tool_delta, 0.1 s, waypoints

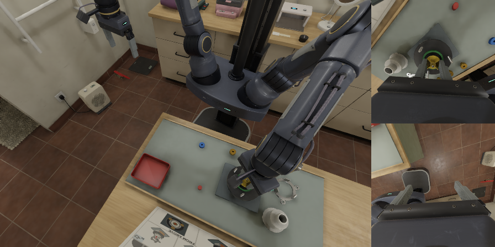R -242 382 579, 0 100 0, -82 0 57, 110. L 186 560 137, 0 100 0, -36 0 93, 31. Base. Camera 662, -2 84 53, 100 2 0

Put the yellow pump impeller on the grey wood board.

R501500500 L500500500500500499486 B500500500
